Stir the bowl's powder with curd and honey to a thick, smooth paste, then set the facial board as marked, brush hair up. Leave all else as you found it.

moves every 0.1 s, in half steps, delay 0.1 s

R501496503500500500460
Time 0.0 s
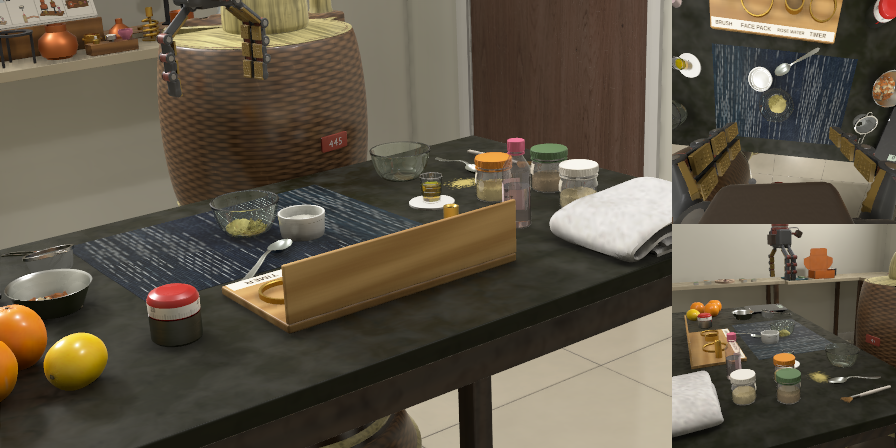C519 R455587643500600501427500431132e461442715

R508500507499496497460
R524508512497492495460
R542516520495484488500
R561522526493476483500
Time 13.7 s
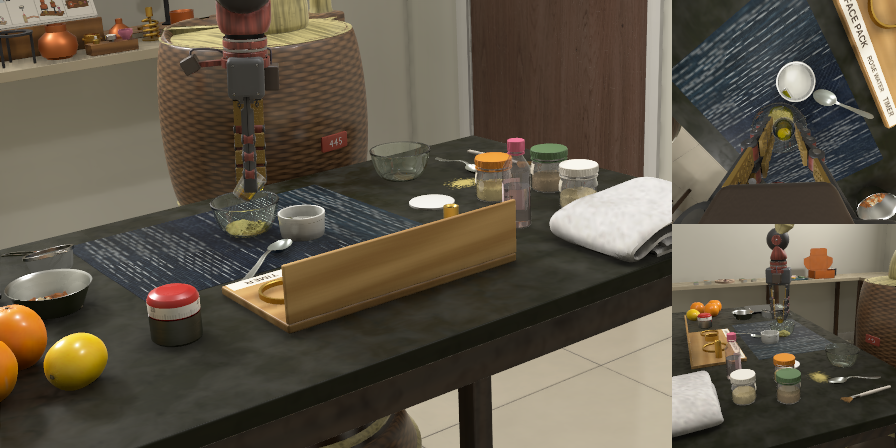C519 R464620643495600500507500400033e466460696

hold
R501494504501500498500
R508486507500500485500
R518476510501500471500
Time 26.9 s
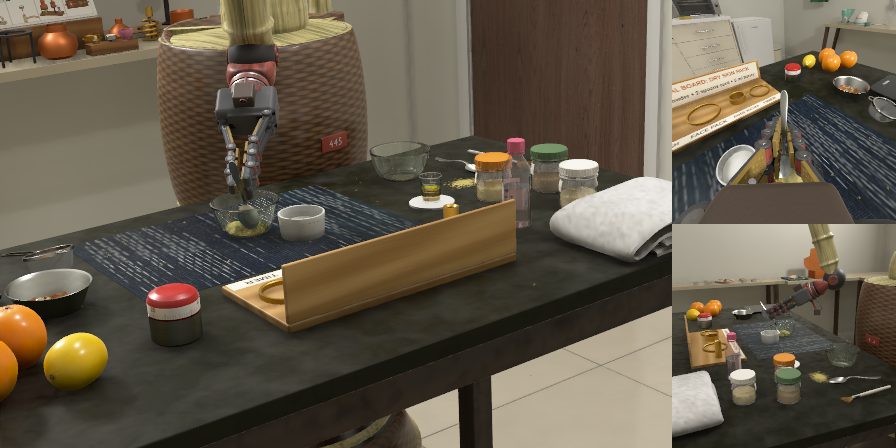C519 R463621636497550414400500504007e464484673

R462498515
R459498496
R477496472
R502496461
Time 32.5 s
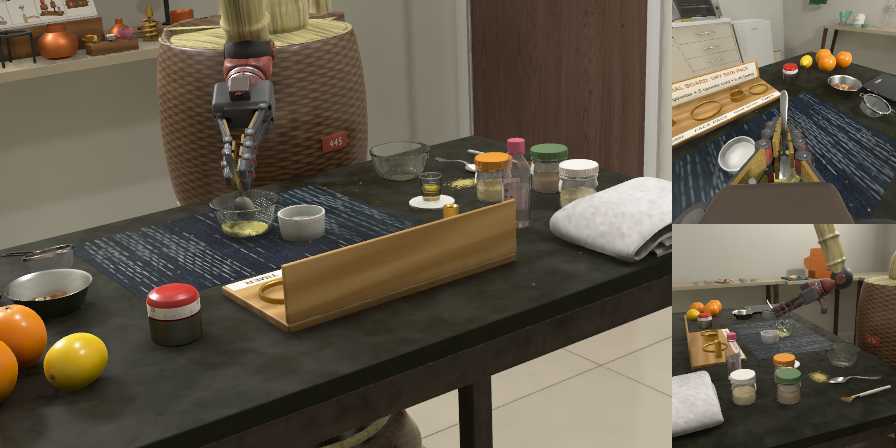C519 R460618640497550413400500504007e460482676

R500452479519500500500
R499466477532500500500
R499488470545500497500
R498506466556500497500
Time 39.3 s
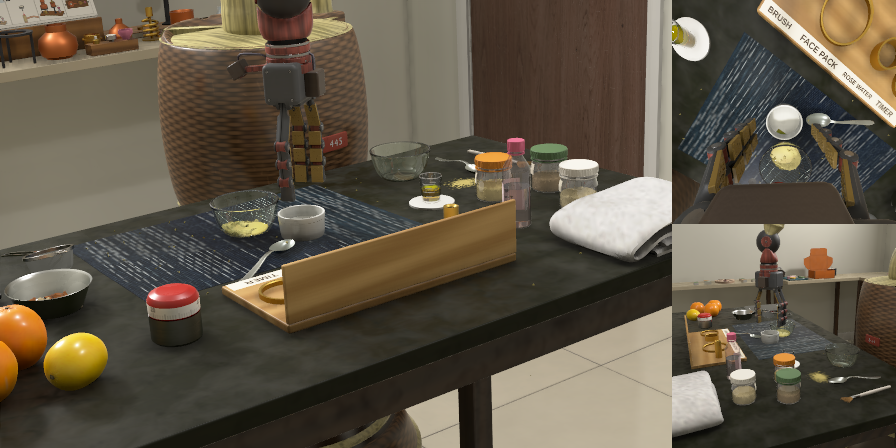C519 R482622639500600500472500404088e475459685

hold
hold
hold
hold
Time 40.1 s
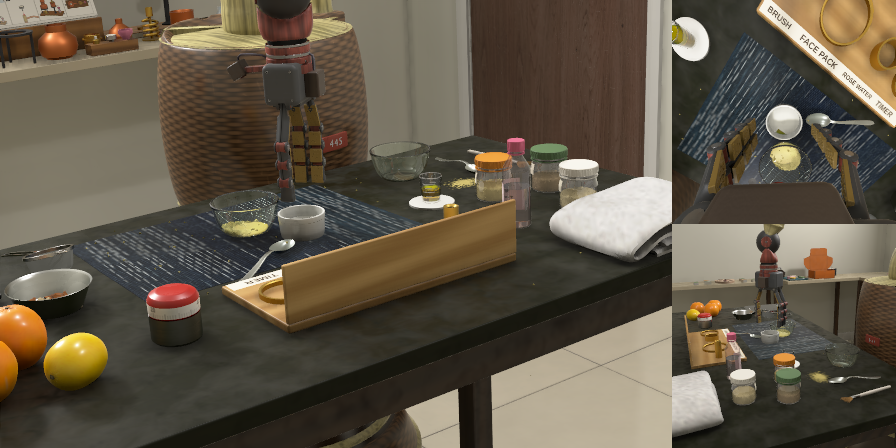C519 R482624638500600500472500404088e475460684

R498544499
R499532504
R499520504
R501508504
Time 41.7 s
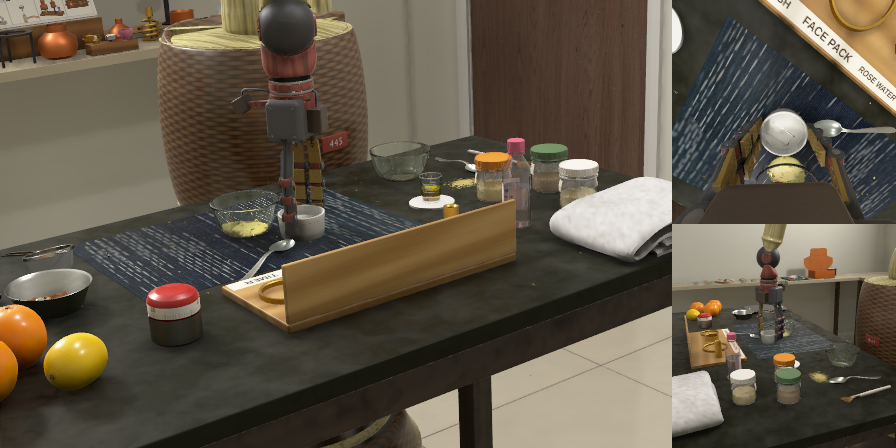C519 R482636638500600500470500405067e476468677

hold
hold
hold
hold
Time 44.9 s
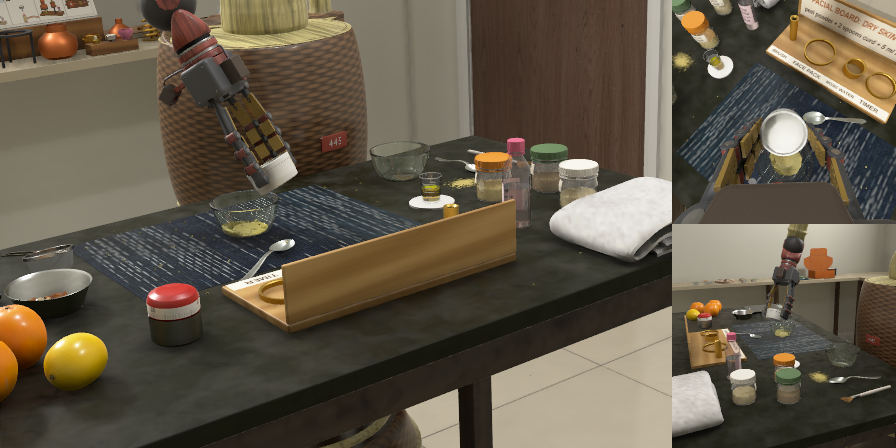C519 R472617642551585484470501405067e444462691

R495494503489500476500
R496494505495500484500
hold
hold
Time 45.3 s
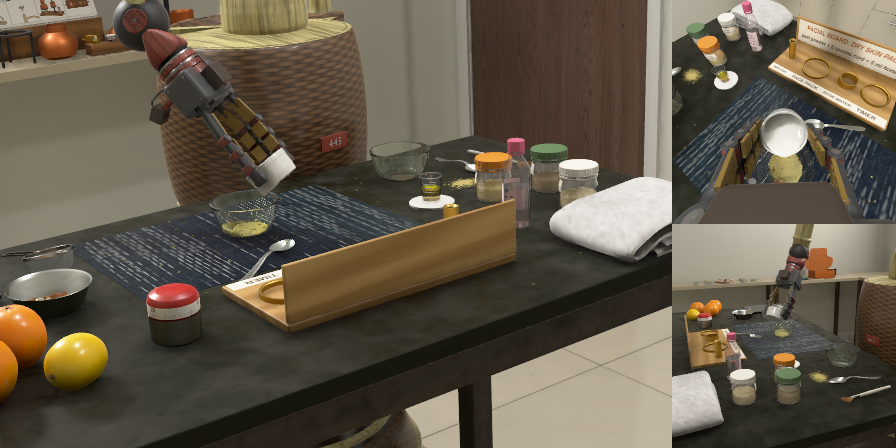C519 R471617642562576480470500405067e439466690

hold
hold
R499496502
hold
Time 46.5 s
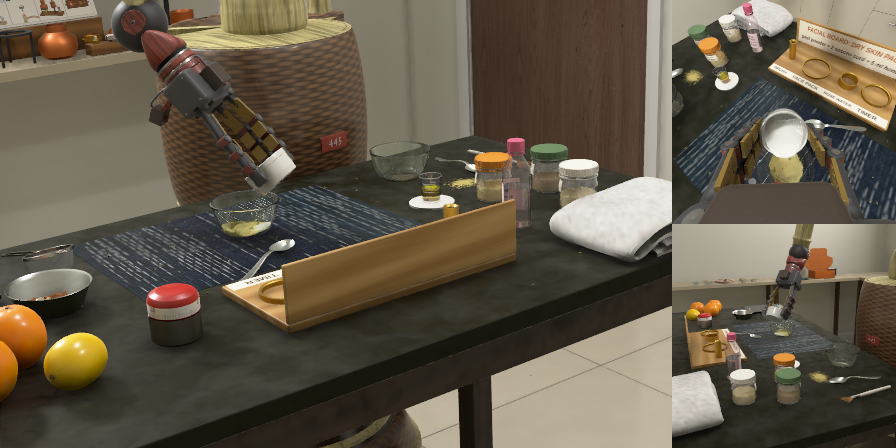C519 R471617642562576480470500405067e439466690

R501496503499500502500
R503496503503500511500
R503498503507500523500
R506498502509500530500
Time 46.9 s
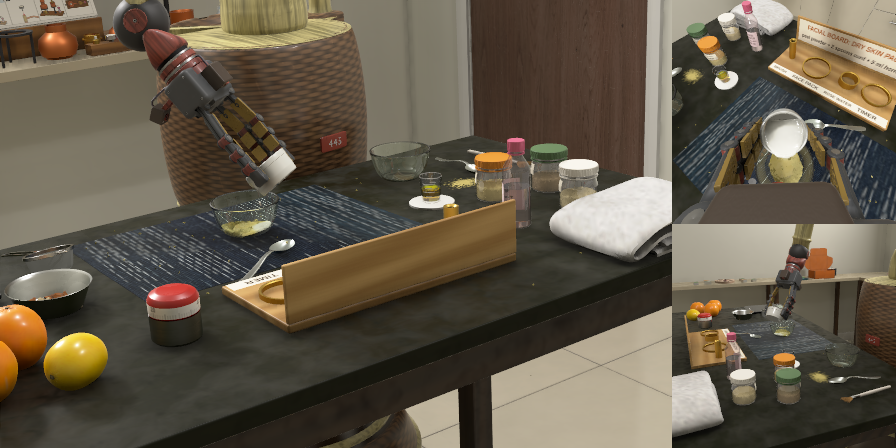C519 R471617642560578481470500405067e440465690

R506498500511500533500
R504498501511500533500
R502498501511500531500
R502498501509500530500
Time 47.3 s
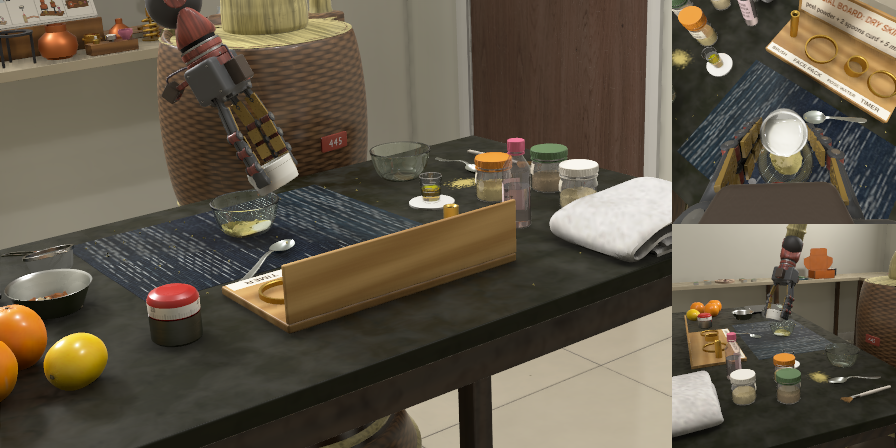C519 R472618642541590487470500405067e451459692

R502498501507500530500
R502498501504500520500
hold
hold
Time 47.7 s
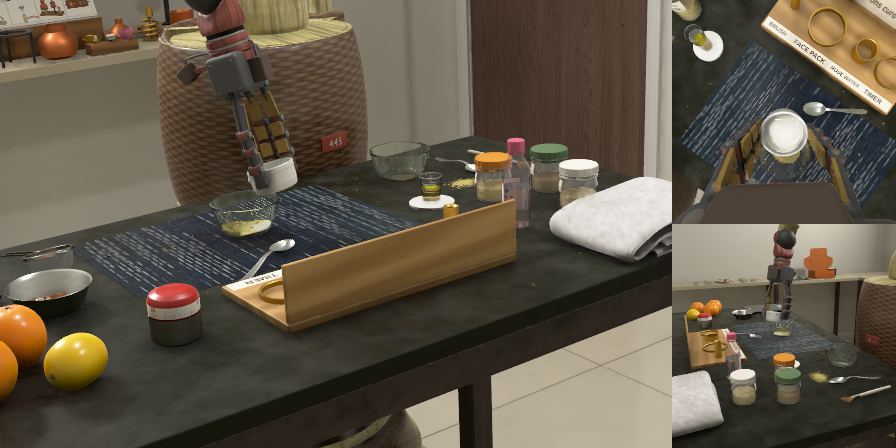C519 R472618641523597492470499405067e459455691

R499496504501500498500
hold
hold
hold
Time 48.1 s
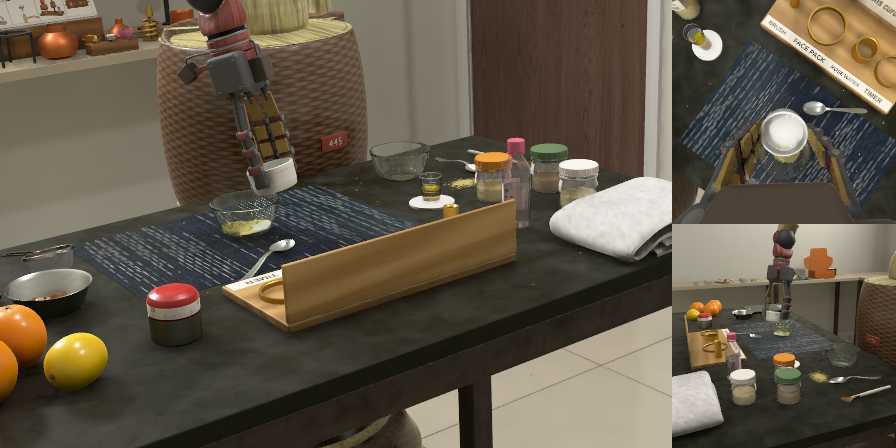C519 R472618641523597493470500405067e459455690

hold
R521498498505500512500
R543500490507500523500
R557506485509500530500
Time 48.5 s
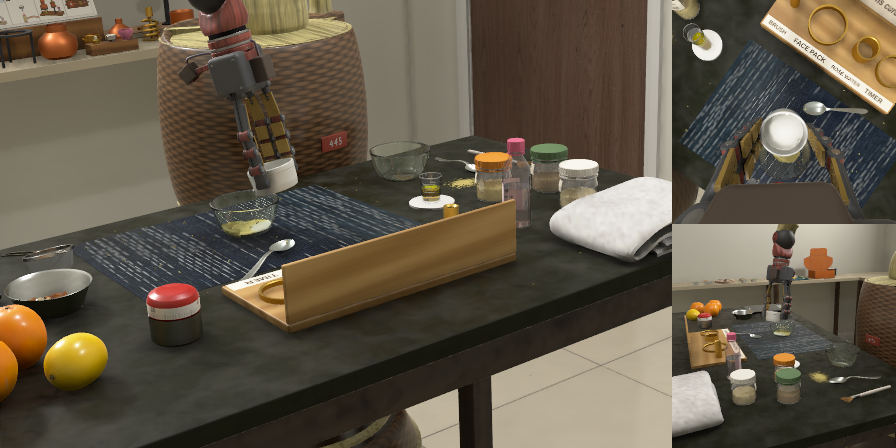C519 R473618641521598494470500405067e461455690

R555514484508500528500
R535532490506500521500
R516552497
R501560503
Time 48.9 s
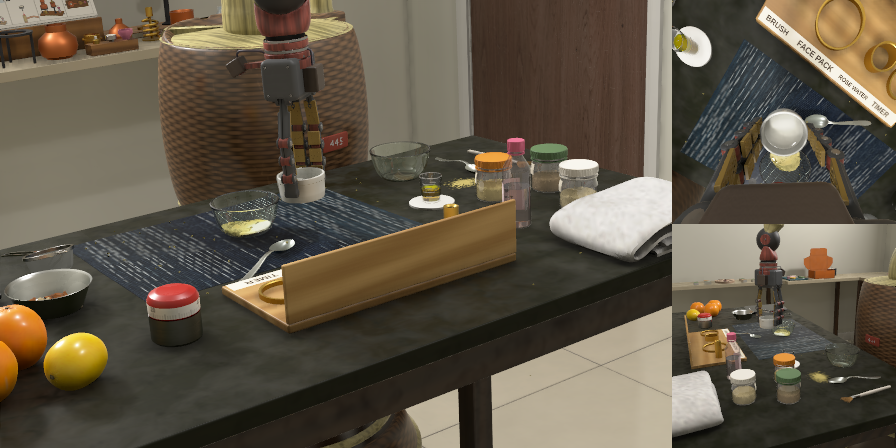C519 R484624638500600500470500404067e476461682

R497552503
R497536503499500502500
R499524504499500502500
R501510503
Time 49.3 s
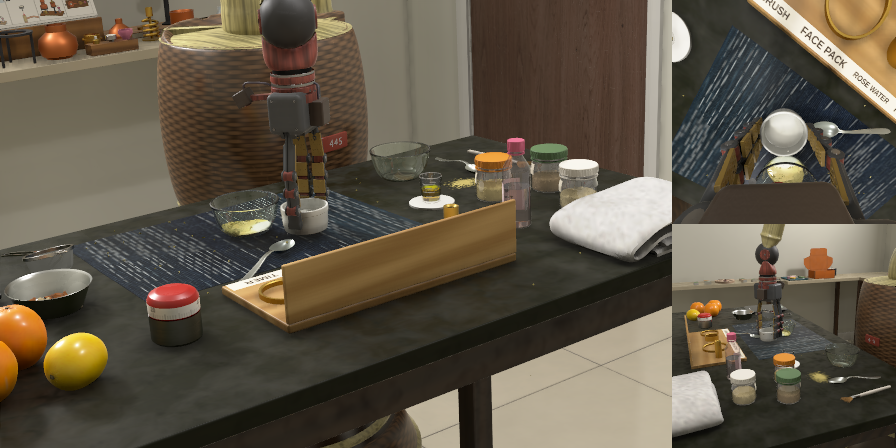C519 R484634638500600500470500405067e477467677

hold
hold
hold
R499498502500500500517
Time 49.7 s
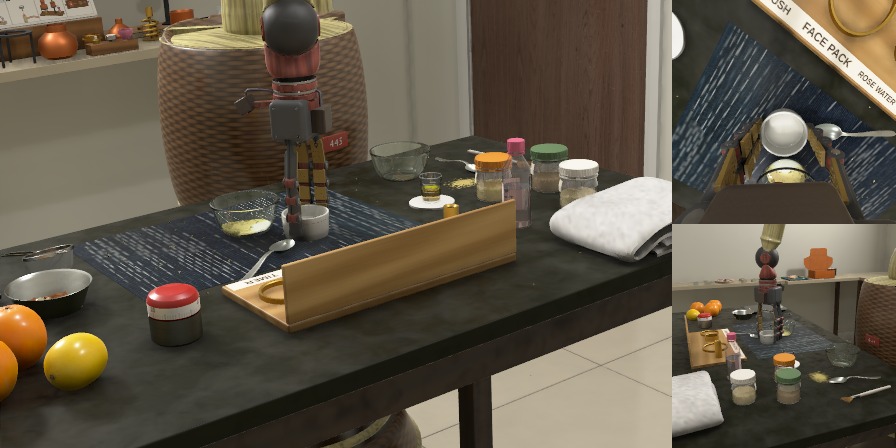C519 R484635638500600500470500405067e477468676

hold
hold
hold
hold
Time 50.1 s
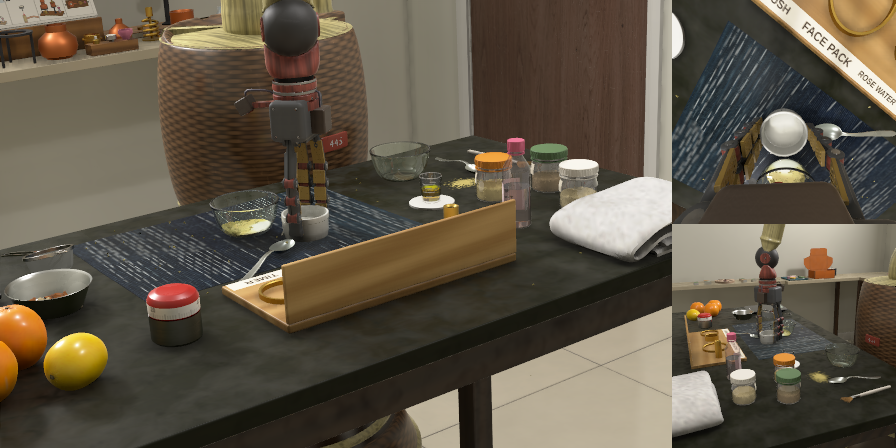C519 R484636638500600500470500405067e477468676

hold
hold
hold
R501494503
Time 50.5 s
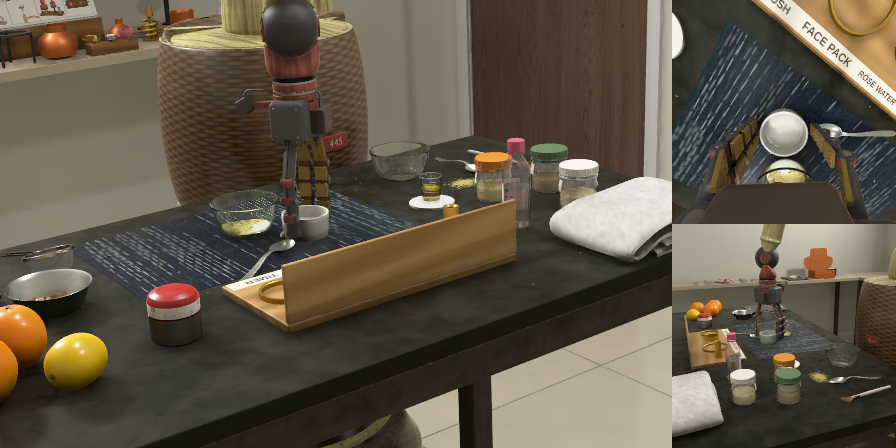C519 R484636638500600500470500405084e477468676

R499474502500502500500
R500448500500504500500
R496434492500514500500
R492438487500526500460
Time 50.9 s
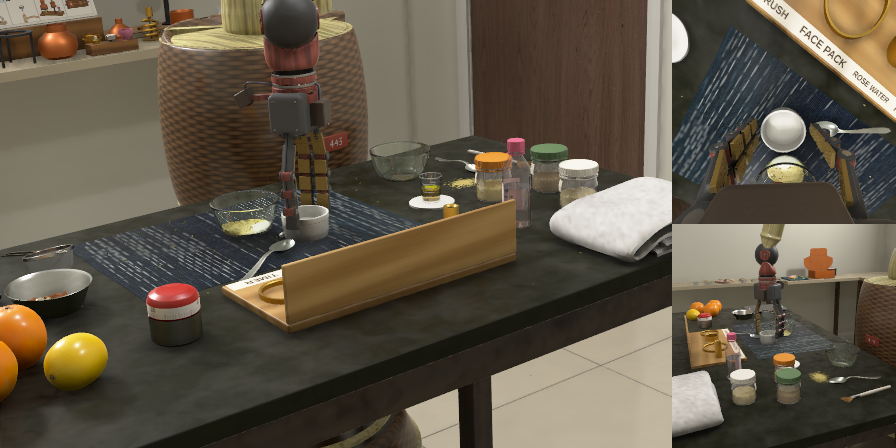C519 R484631637500600500469500405084e477465679

R485452474500542500460
R482466463500556500460
R480478456500564500500
R480488456500566500460
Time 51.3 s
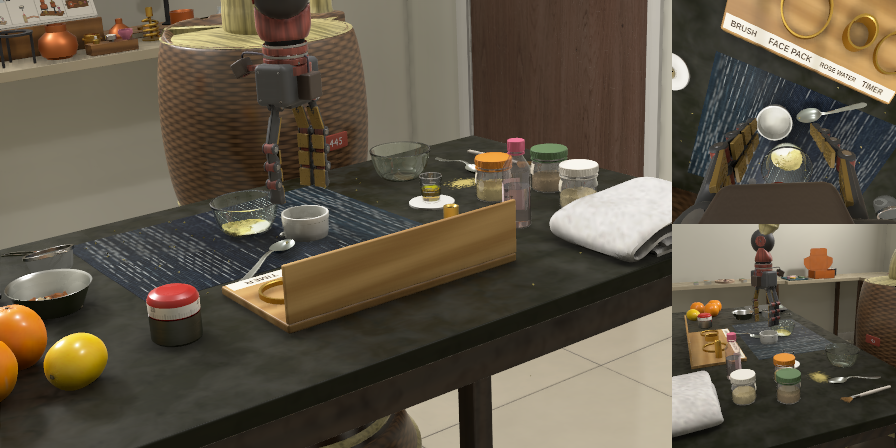C519 R481621632500600500444500417083e474460683

R479496460500566500460
R479498460500566500461
R480498458498566499500
R480498458498566499500
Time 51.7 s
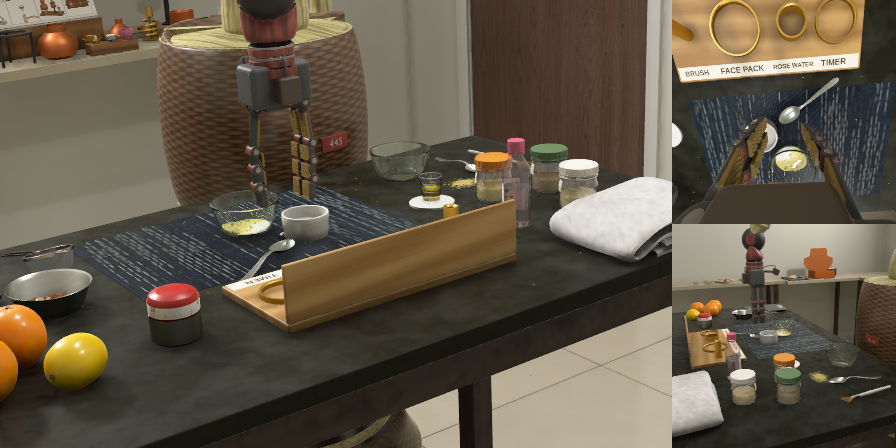C519 R477621623500600501413500451051e471462680

R480500458498568499500
R480500458500568500500
R480506458500566500500
R481514460498562499500
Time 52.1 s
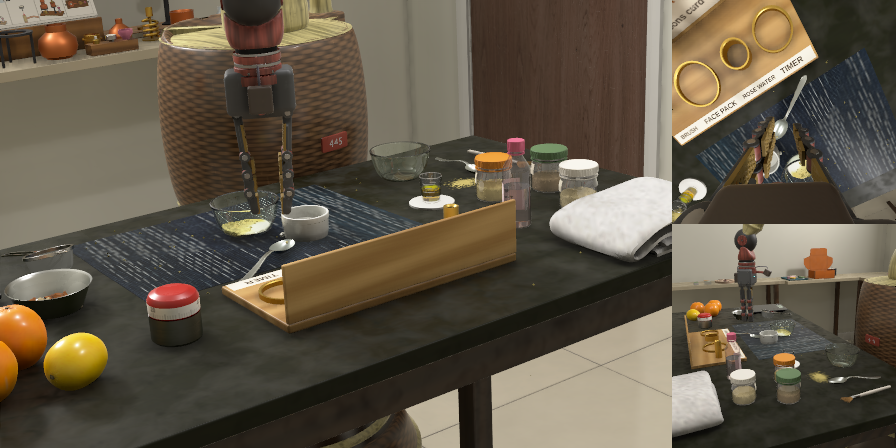C519 R472621613500600501400500503029e468468675

R484528470498548499500
R489538482500532500500
R496530492500516500500
R499512497497506501500
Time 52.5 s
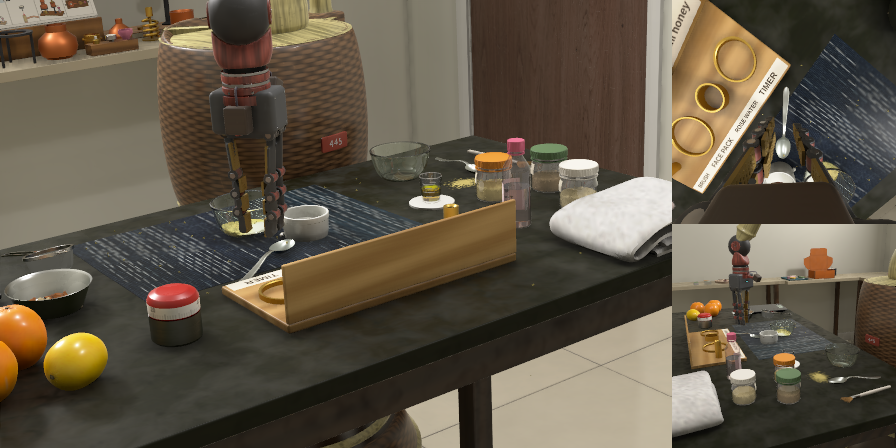C519 R470628607500600501406500534029e467475670

hold
hold
hold
hold
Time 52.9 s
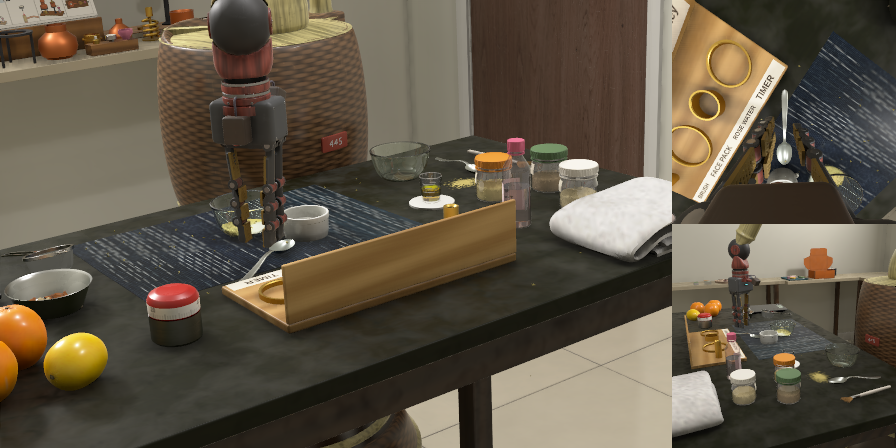C519 R470629606500600500406500535029e467475670

hold
hold
R501514503500504500500
R499532502500508500500
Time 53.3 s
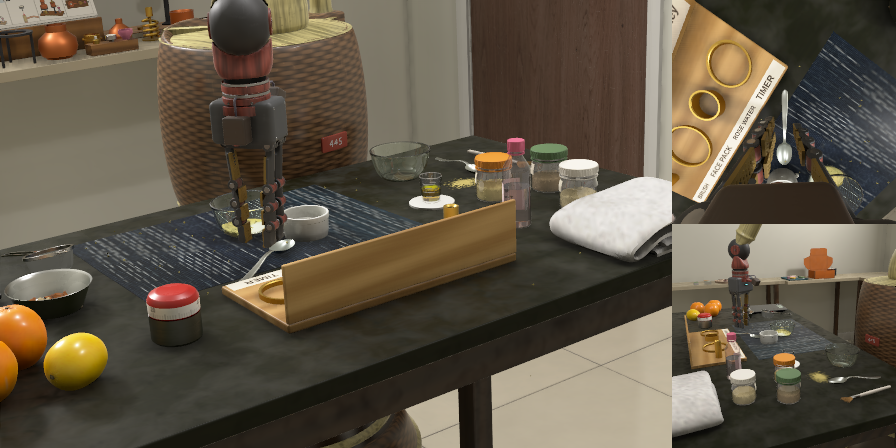C519 R470629606500600500406500535030e467475669

R499538504
R500528500500504500500
R499518502
R501516504
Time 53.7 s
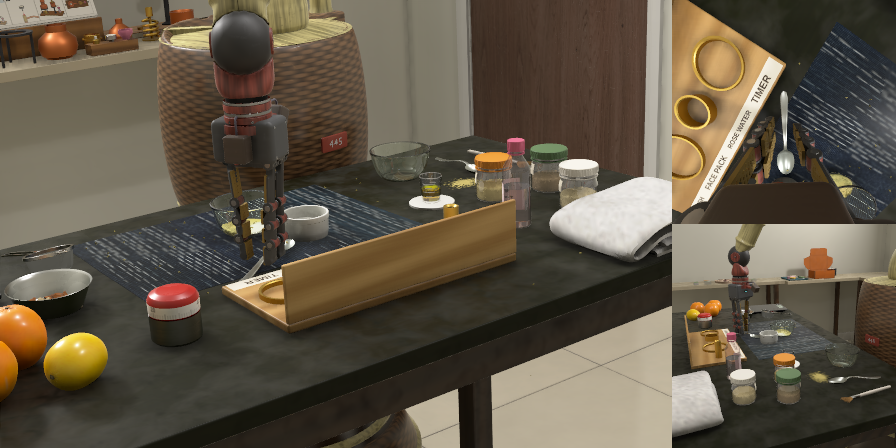C519 R469636606500600500408500538030e467480667

hold
hold
R499498502498500499490
R499498502498500499471
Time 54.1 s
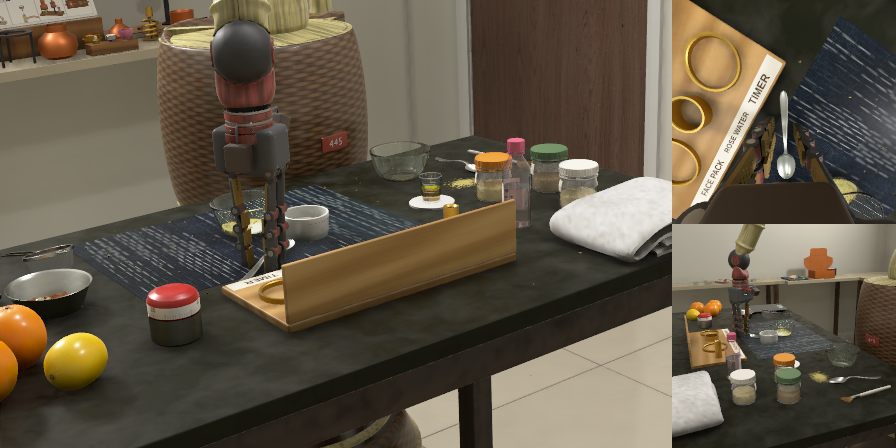C519 R470638606500600500408499539030e467481666

hold
hold
hold
hold
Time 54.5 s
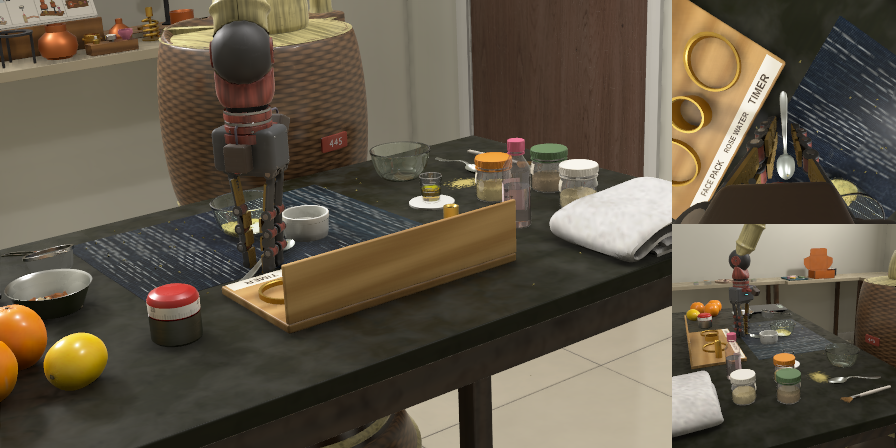C519 R469638606500600500408500539019e467481666

hold
hold
hold
hold
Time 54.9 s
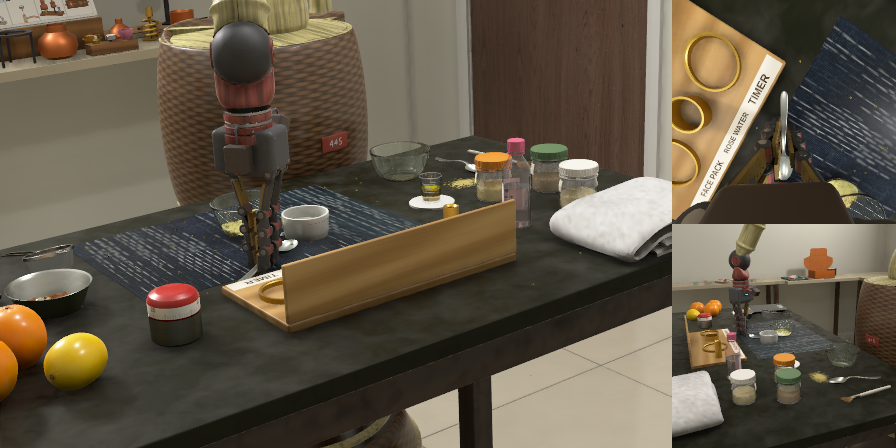C519 R469639606500600500408500539008e467481666

hold
hold
R503468499500496500500
R506442495497490501500
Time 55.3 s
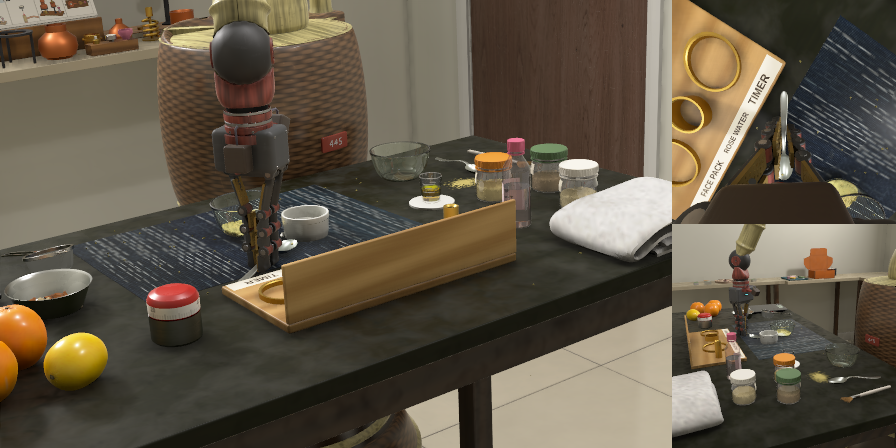C519 R469638606500600500408500538007e467480666

R503418497493482502500
R496420513493478502500
R481434540491474501500
R466458567491472503500
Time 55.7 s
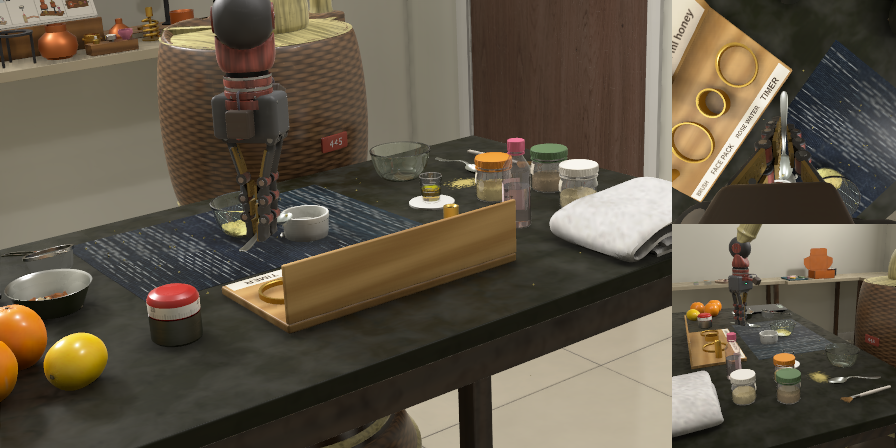C519 R470625606499600496404500528007e467471672

R460474580491472503500
R461476576489476503500
R470478562487482502500
R479478548480486502500
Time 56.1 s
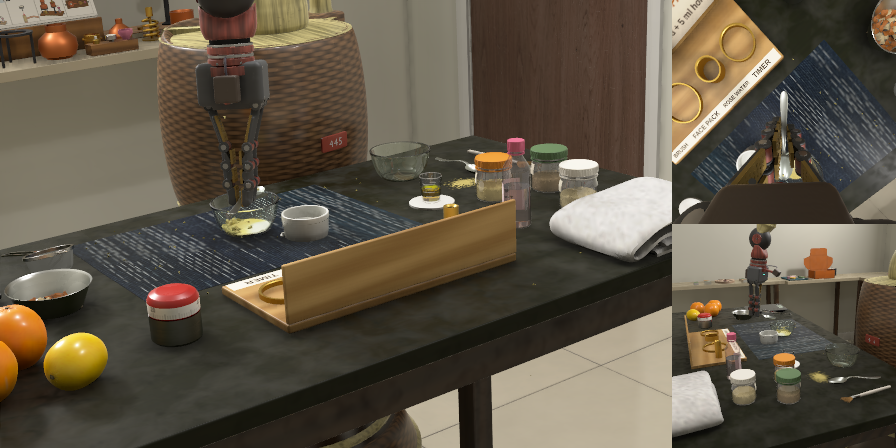C519 R462619620499599488400501510007e463460683

R489474534465492504500
R497470530450498505500
R501468530440500504500
R500470534439500502500
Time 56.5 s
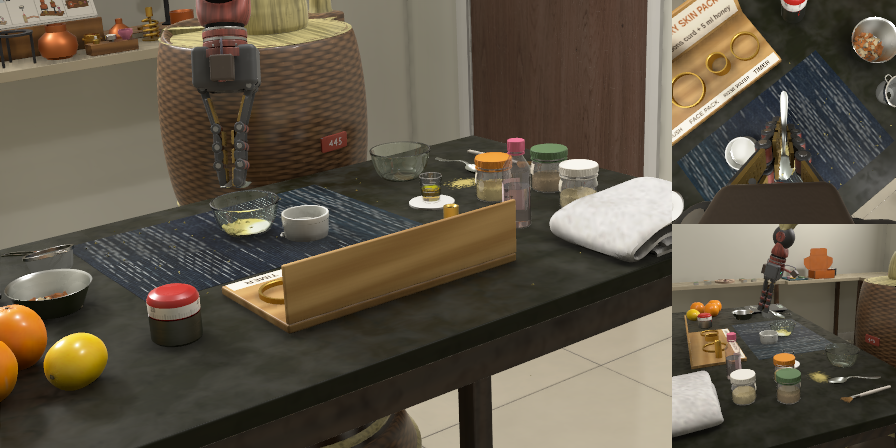C519 R460614627498594465400500503007e462452693

R499474535439500502500
R501478536439500502500e499552456
R501492536444500503500
R502508532453500502500
